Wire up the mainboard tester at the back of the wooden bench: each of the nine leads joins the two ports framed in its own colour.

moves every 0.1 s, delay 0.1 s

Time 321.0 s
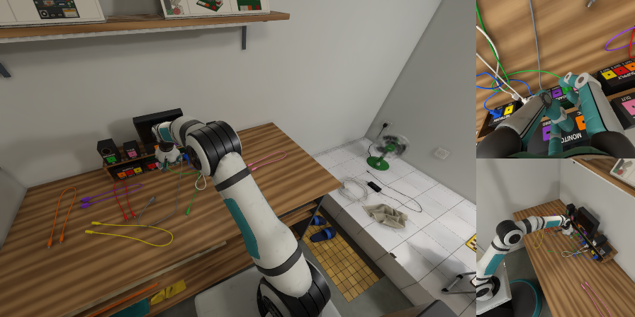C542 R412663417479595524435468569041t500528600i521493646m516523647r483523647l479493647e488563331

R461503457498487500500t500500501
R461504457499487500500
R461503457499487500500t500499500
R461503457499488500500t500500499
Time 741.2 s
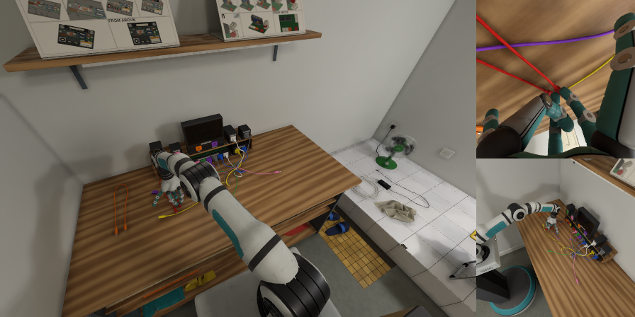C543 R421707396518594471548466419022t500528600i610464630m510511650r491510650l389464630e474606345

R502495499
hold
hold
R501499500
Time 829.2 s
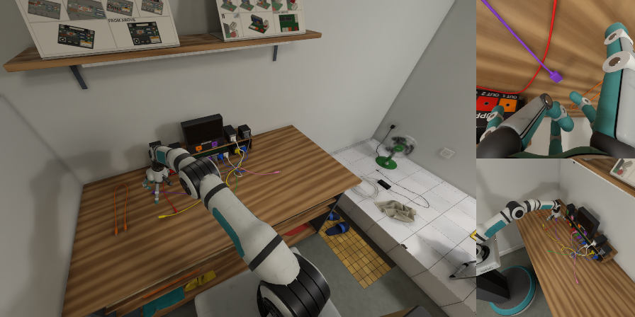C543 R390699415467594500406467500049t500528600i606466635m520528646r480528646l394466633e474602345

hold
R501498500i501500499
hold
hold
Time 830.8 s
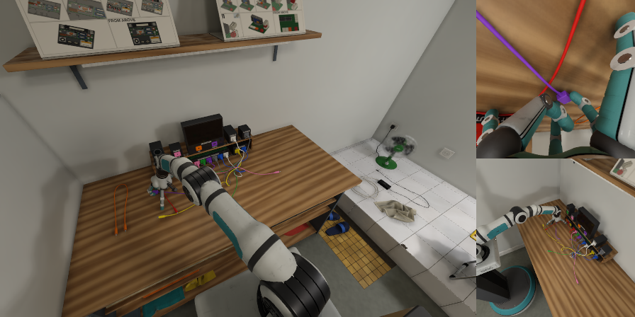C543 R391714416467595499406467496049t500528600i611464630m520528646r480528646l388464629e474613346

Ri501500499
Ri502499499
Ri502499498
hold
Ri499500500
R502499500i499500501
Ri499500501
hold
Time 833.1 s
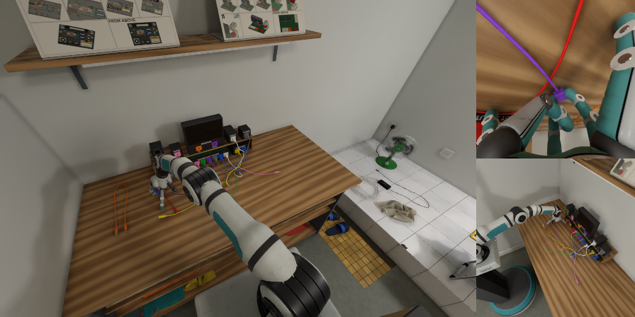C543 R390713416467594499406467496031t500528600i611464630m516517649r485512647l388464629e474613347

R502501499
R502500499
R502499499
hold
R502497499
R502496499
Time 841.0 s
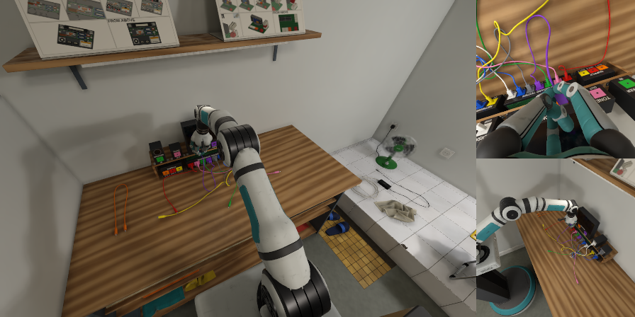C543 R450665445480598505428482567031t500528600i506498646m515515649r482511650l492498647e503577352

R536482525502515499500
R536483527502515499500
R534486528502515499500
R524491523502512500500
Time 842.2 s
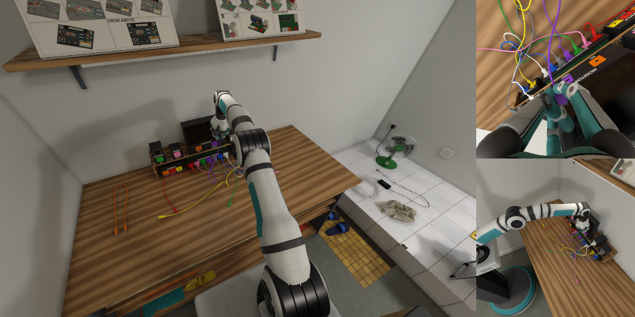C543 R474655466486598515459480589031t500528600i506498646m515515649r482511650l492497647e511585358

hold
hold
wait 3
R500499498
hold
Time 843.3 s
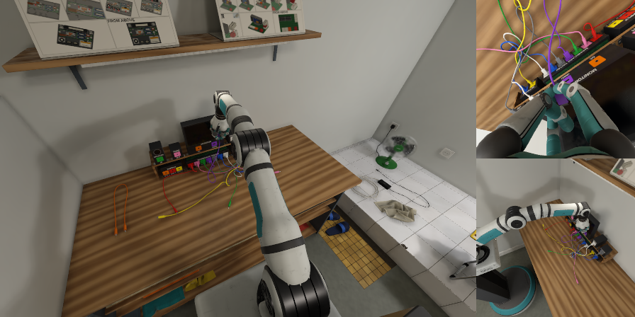C543 R474655466486598515459480589031t500528600i506498646m515515649r482511650l492497647e511584358

R497535496505494497500
R493536497505494497500
R492532500505494497500
R492527501505495497500
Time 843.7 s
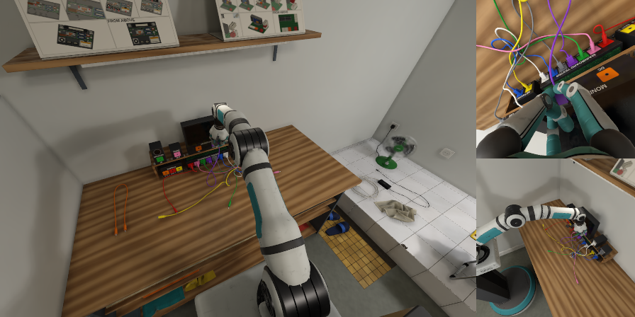C543 R472670466488597521451476584031t500528600i506498646m515515649r482511650l492497647e509583357

R494520503504497498500
R496514505
R498508505
R499504503
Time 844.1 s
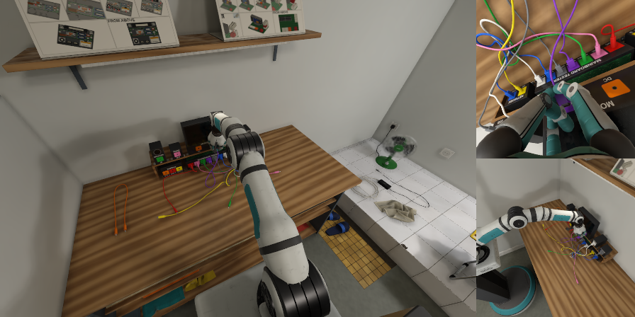C543 R470677467490596525447474581031t500528600i506498646m515515649r482511650l492497647e507588359

R499500502
hold
R500499500
hold
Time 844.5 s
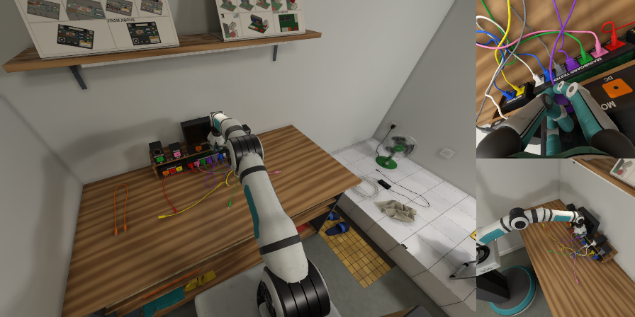C543 R469679469490596525447474581031t500528600i506498646m515515649r482511650l492497647e506591359

hold
hold
hold
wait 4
R502499501500499499500
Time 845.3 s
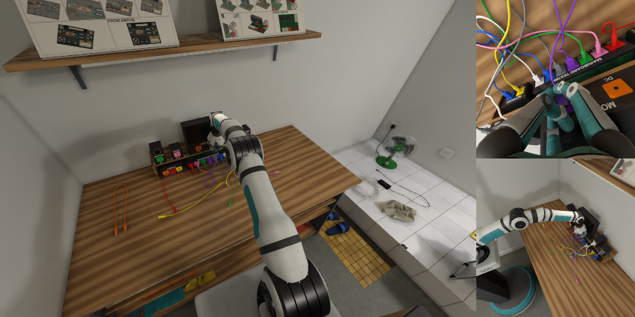C543 R469679469490596525447474581031t500528600i506498646m515515649r482511650l492497647e506591360

R503499503
R502499503
R501499502
R500499501
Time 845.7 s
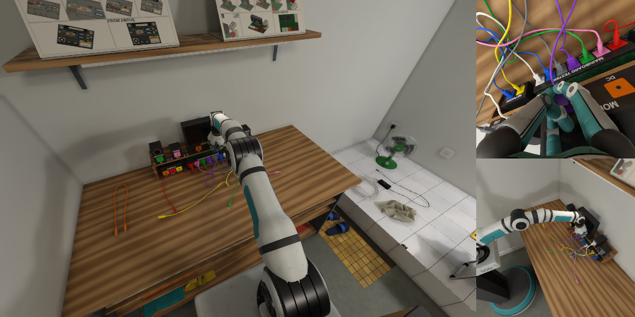C543 R469679470490596525446474580031t500528600i506498646m515515649r482511650l492497647e506593360

hold
R500499500
R500499501
R500499501
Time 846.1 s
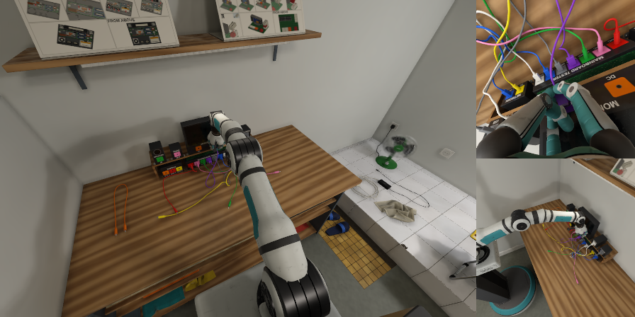C543 R469679471490596525446474580031t500528600i506498646m515515649r482511650l492497647e506594361

hold
R501498500
Rr505500499
hold
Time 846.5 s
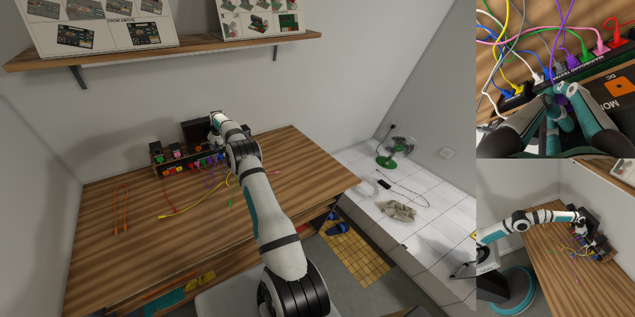C543 R469679471491597524446474580031t500528600i506498646m515515649r482510649l492497647e506595361

hold
hold
hold
hold
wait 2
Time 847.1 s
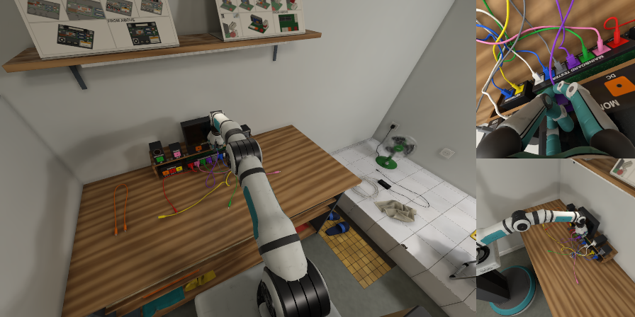C543 R469679471491596524446474580031t500528600i506498646m515515649r482510649l492497647e506596361

R500498499
R500498498500500501500
R500497498
hold
R500498499
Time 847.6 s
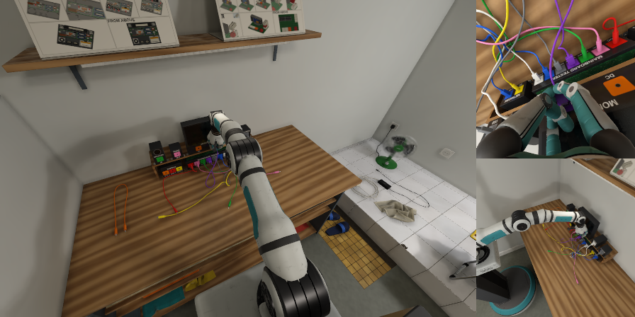C543 R468679471490596524446474580031t500528600i506498646m515516649r482510649l492497647e506595361

R500499500
R499499501
hold
R500498500
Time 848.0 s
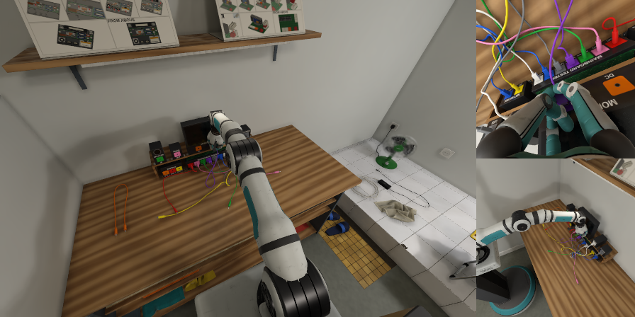C543 R468679471490597524446474580031t500528600i506498646m515516649r482510649l492497647e506596361

Rl501502499
hold
Rl502503499
Rl502504498
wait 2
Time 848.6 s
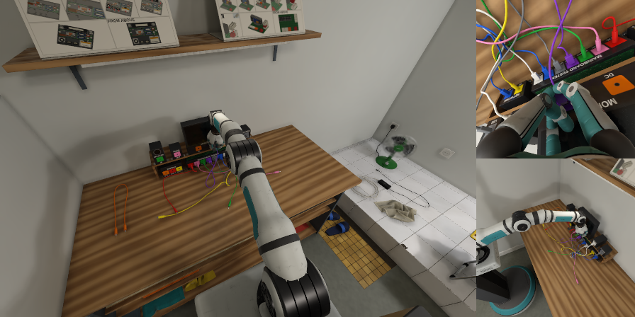C543 R468679471490596524446474580031t500528600i506498646m515515649r482509649l492497647e506596361

hold
hold
Ri508498500m500499500r500501500l494498500
Ri511496501m500499500r500501500l489496501
Ri511496501m500501500r501500500l489497501
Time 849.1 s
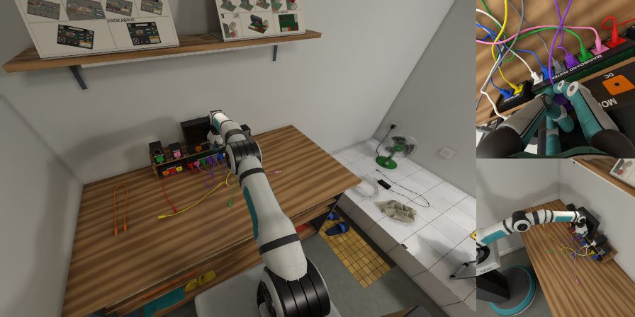C543 R468679471490596524446474580031t500528600i507498646m515515649r482509649l492497646e506596361

Rr501500500l488498500
Ri501500500l497500500
Ri498501500l503501500
Rm499500500
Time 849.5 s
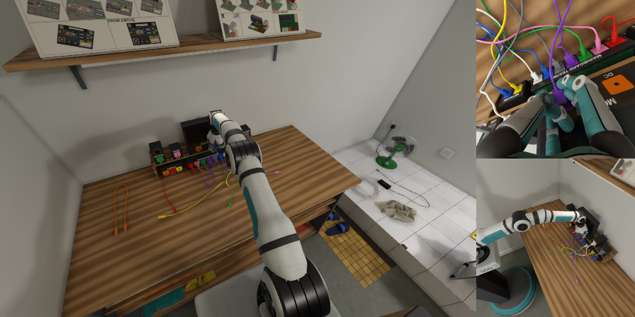C543 R468678471490596524446474580032t500528600i517494646m516516649r481509649l480494646e506596361

hold
hold
hold
Rm493501496r508520500l502501500
Rm491505496r509521500
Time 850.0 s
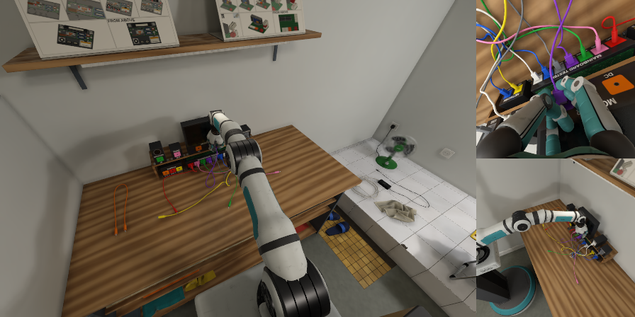C543 R468678471490596524446474580032t500528600i514495646m516516649r481509649l485495647e506596361

Rm490507496r509521499
Rm487504494r510519497
Rm484500494r513514496
Rm483495494
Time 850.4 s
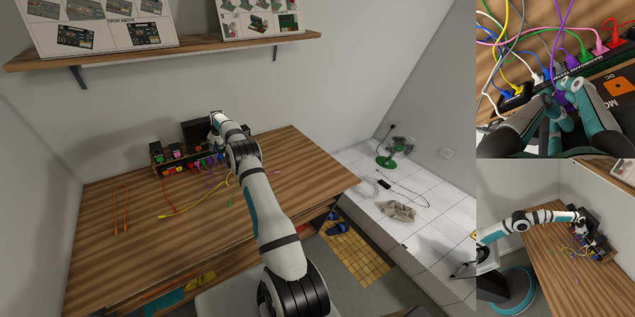C543 R468679471490597524447474581039t500528600i514495646m514521647r482523649l486495647e506596361

hold
hold
Rm499495501
Rm500492501
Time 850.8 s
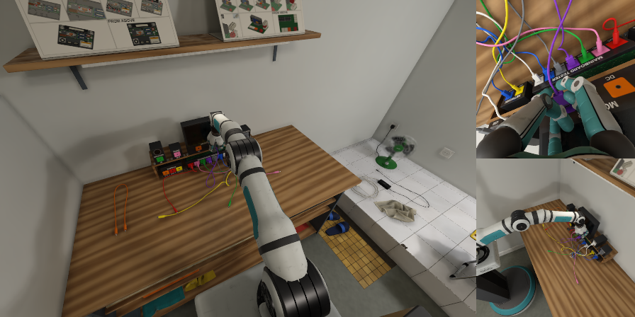C543 R467677466490596525448474581039t500528600i514495646m512520646r480524648l486495647e503593356

Rm499492501
Rm493495500
Rm488500498
Rm484506496
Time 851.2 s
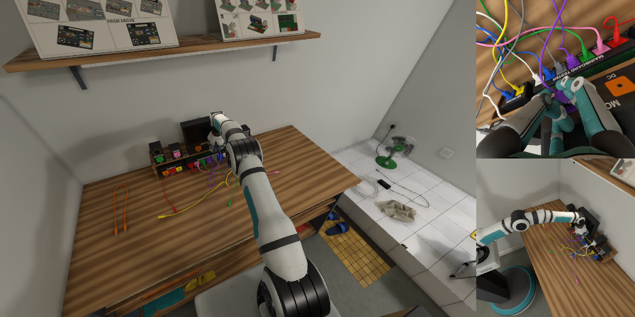C543 R467677467490596526449473582035t500528600i514495646m517511648r487525647l486495647e503592356

hold
hold
Rm496508499
Rm495510498
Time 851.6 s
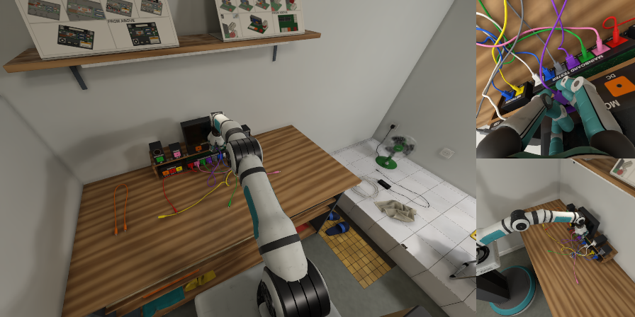C543 R467677467489596526449473582036t500528600i514495646m514513647r485527648l485496647e503592356

R498495502m493512498
R498495501m488511497
R499495499m484509498
R500495499m481505499
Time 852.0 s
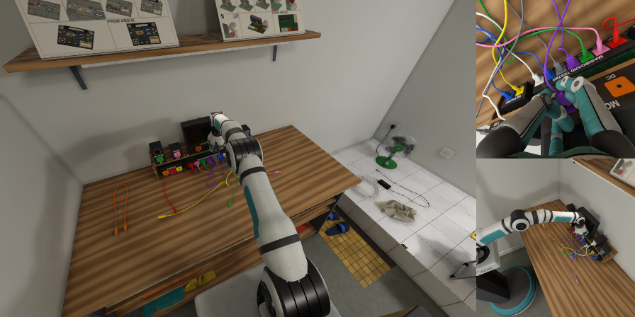C543 R467678466489596525449473582041t500528600i514495646m516519646r484527648l486496647e503592356

R500495498
R501495497
R502496495
R503496494m501488497
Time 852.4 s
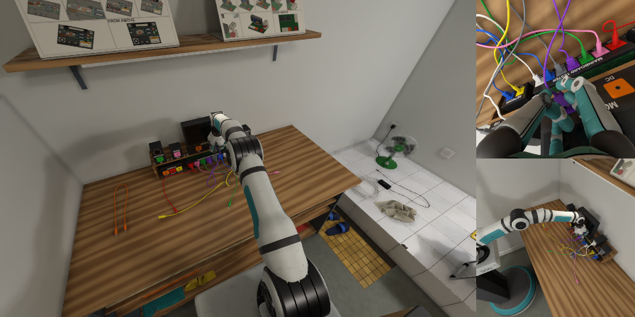C543 R469679469490596525447474581045t500528600i514495646m511523648r481533649l486496647e506592360

R504497491m502481494r514505496
R505499489m503480492r511504496
R504500485498500499500m501489495r505505497
R500501480496501499500m499504501l499500500
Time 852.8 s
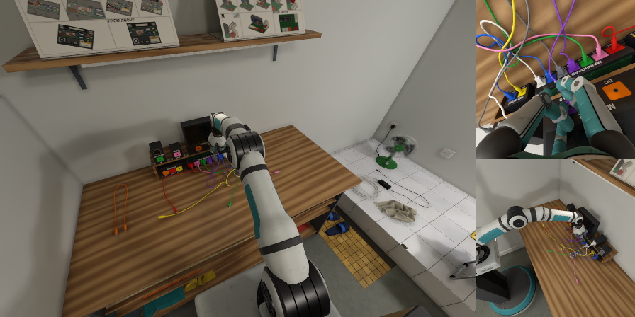C543 R470679466490596525446474580040t500528600i514495646m514508644r494539646l486496647e507587358

R495503480496501499500i501502500m498509504
R496502488m498509504l499499500
Rm499506502
R501499499
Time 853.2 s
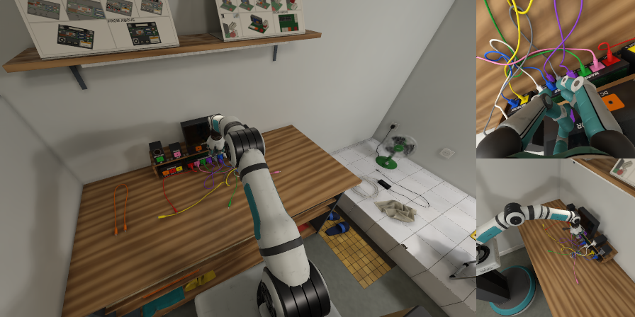C543 R469680459491598520447478582044t500528600i515495647m512513646r495543644l485496647e506583356

hold
hold
hold
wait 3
Ri508497500m508510500r490492502l492498500
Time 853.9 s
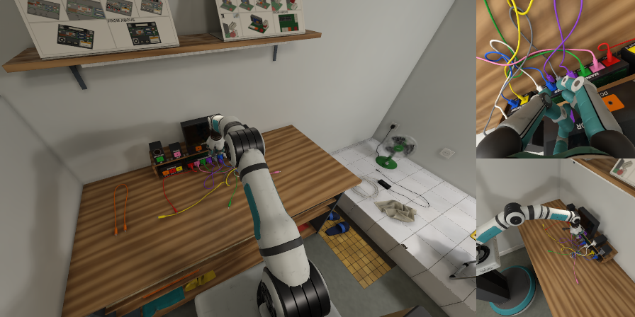C543 R469680459491598520447478582045t500528600i515495647m512516646r495543644l485495647e506583356

Rr486488503
Rm508511500r486488502
Rm505508500r492493500
Rr496497500
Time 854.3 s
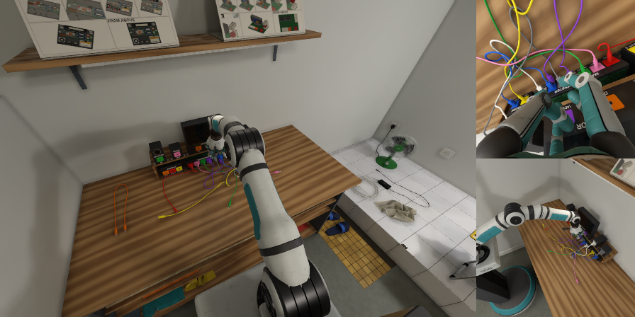C543 R469680459491598520447478582049t500528600i522493647m519526646r481532647l478493647e506583356

hold
hold
hold
hold
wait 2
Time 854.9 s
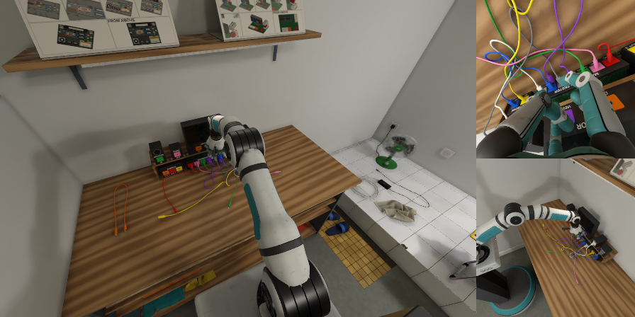C543 R469680459491598520447478582052t500528600i523492647m521530646r478530647l477493647e506583356

R500500495499506500500
R498501491498513500500
R495503489497518500500
R493505488497522501500
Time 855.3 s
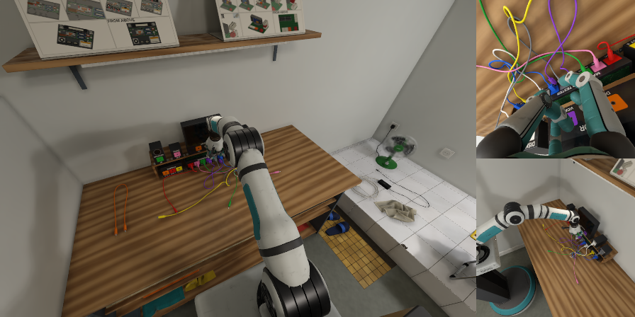C543 R468680457494598519458480588052t500528600i523492647m521530646r478530647l477493647e505582355

R492507489498524501500
R491507489499524500500
R491508490499523500500
R490509490499524500500
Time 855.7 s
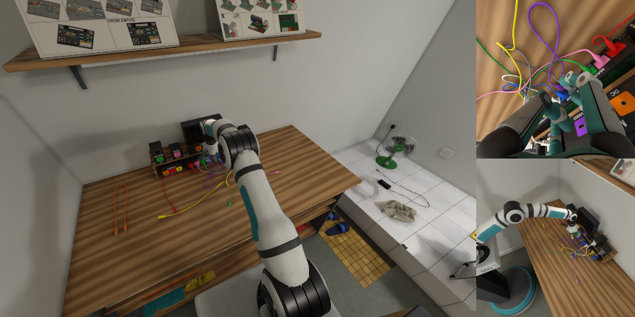C543 R465683453499598518487483598052t500528600i523492647m521530646r478530647l477493647e502583354

R490510491499524500500
R490510492500524500500
R491511493501524500500
R492512493502524500500
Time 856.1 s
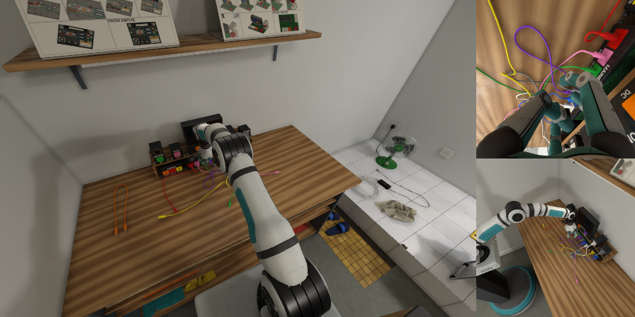C543 R460689449506599516526483595052t500528600i523492647m521530646r478530647l477493647e498586354

R491512493503524500500
R493513494503523499500
R496511496502518500500
R498508497501513500500
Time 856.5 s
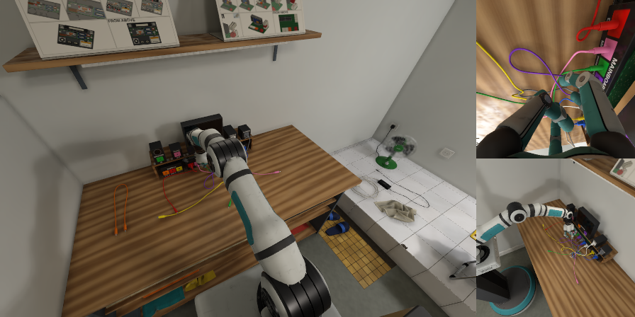C543 R457694446512598516556480580052t500528600i523492647m521530646r478530647l477493647e493590354

R500504499501507500500
hold
hold
hold
hold
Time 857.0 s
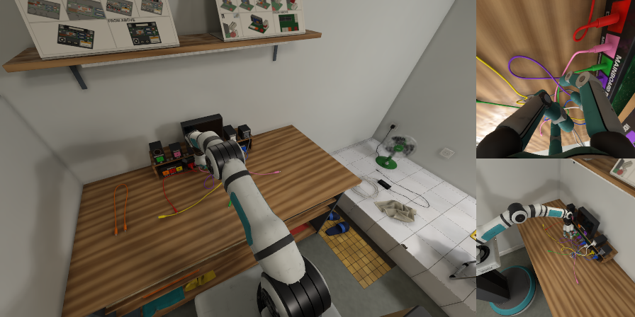C543 R456696446514598516563479575052t500528600i523492647m521530646r478530647l477493647e492593354

hold
hold
hold
hold
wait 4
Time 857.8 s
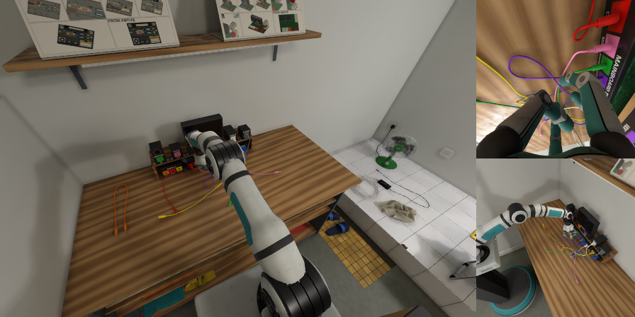C543 R456696446514598516563479575052t500528600i523492647m521530646r478530647l477493647e492593354

hold
R502509496500498501500
R502520493500497501500
R502523492
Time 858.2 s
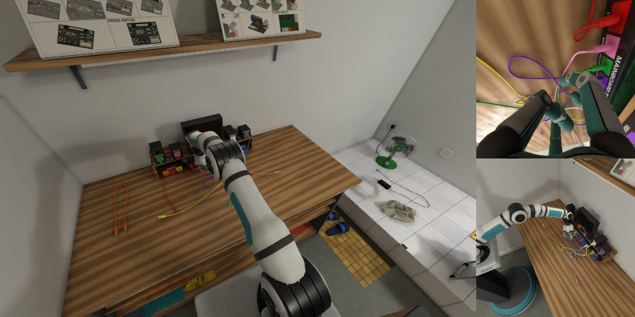C543 R456698446513598516562479576052t500528600i523492647m521530646r478530647l477493647e492593354

R501521493
R501517496
R501514498
R501510499
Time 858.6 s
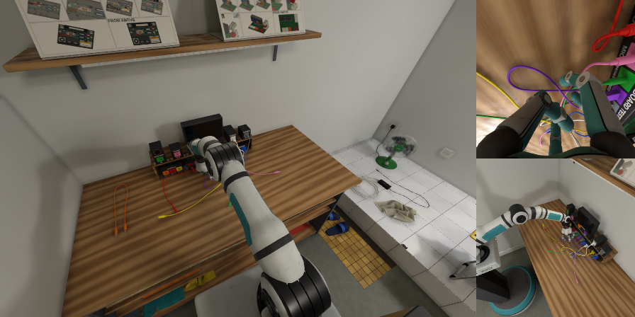C543 R456707443513598516561479577052t500528600i523492647m521530646r478530647l477493647e492596355

R501507499
R501503500
hold
hold
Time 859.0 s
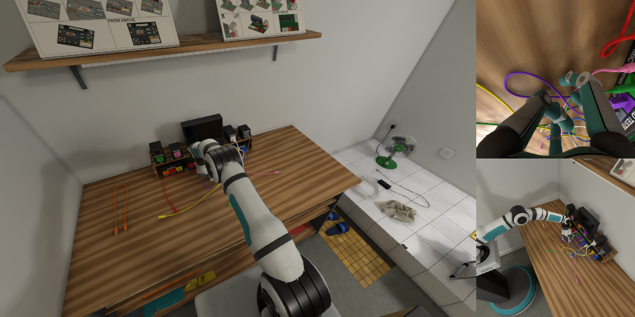C543 R456711443513598516561479577052t500528600i523492647m521530646r478530647l477493647e491598356

hold
Ri490503500l510503500
R501499499i489504500l511504500
Ri489504500l511504500
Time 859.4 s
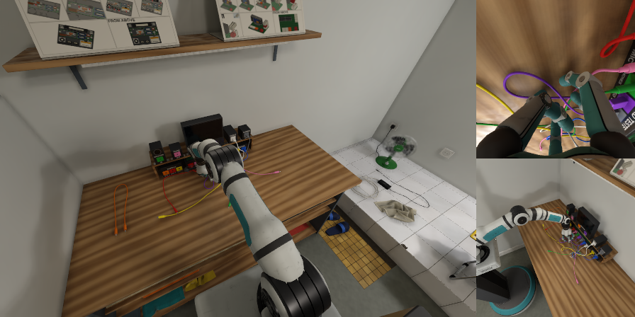C543 R456711443513598516561479577052t500528600i523492647m521530646r478530647l477493647e491598356

Ri488504498l511504498
Rl508502498
hold
Ri497501499
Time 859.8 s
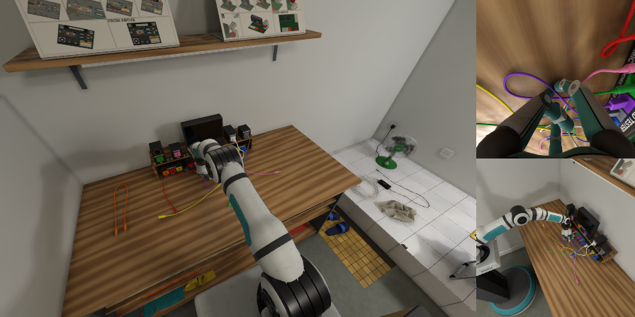C543 R456711443513598516561479577052t500528600i509497646m521530646r478530647l491498647e491598356

hold
hold
Ri494502496l506501496
hold
Rl506501496
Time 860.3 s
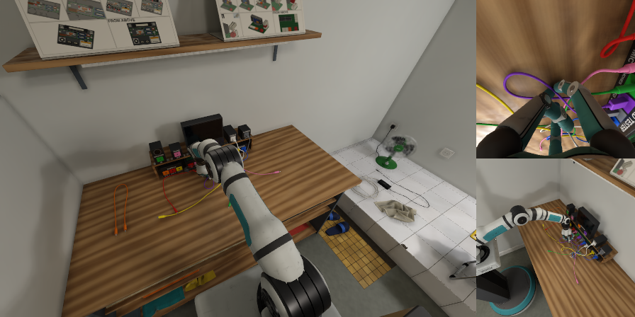C543 R456711443513598516561479577052t500528600i508497647m521530646r478530647l491498647e491598356

hold
hold
hold
hold
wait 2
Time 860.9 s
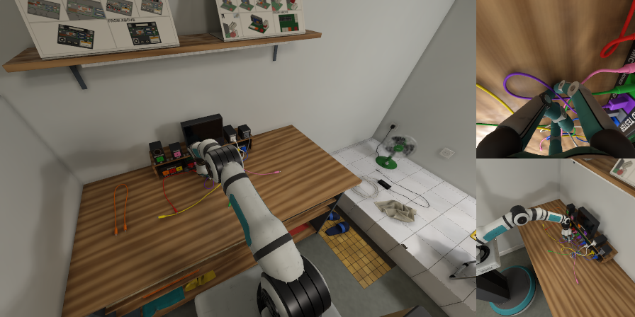C543 R456711443513598516561479577052t500528600i508498646m521530646r478530647l492499646e491598356

R502496500
R502493500
R502488501
R503484501
R504479502
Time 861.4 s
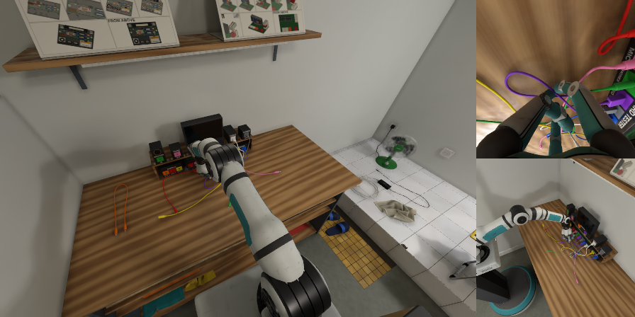C543 R457710443513598516561480577052t500528600i508498646m521530646r478530647l492499646e491597355

R504479502
R503485501
hold
hold
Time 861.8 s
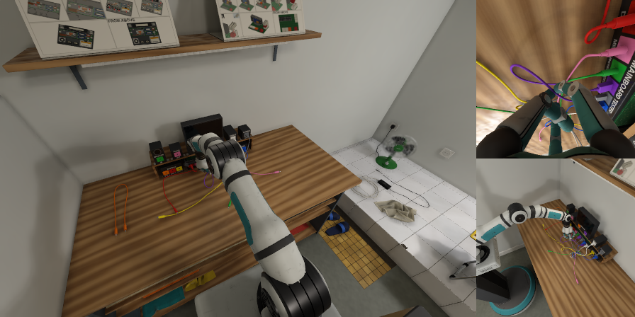C543 R458701444512598516561479577052t500528600i508498646m521530646r478530647l492499646e493592354

hold
R507486503500495500500
R512473507500490500500
R515465509500488500500
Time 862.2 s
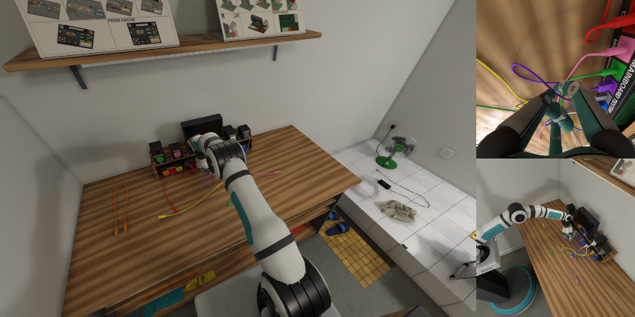C543 R458700445512598516559479578052t500528600i508498646m521530646r478530647l492499646e493591354

R515466509500488500500
R515465509500489500500
R513465509500489500500
R511465507500488500500
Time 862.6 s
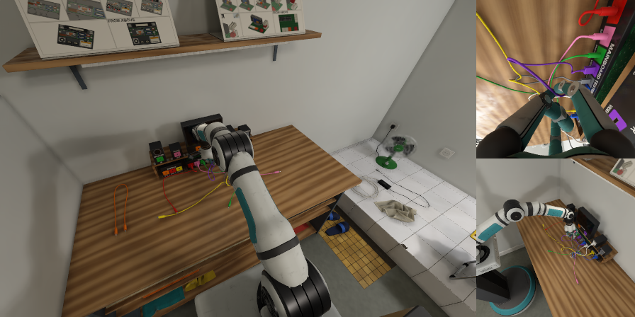C543 R463687449509598518546479586052t500528600i508498646m521530646r478530647l492499646e498582353

R509467505500488500500
R506470501500489500500
R505474499500490500500
R503483499500493500500
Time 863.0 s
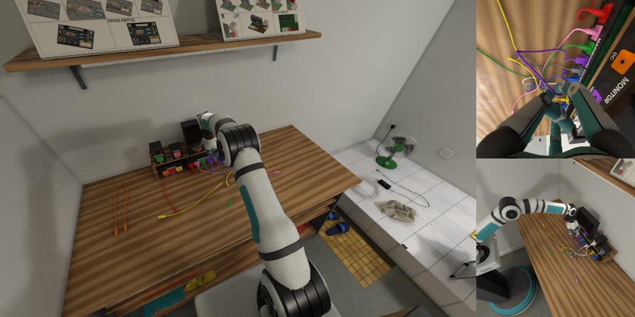C543 R467673452506598520530479593052t500528600i508498646m521530646r478530647l492499646e502576350

hold
hold
hold
hold
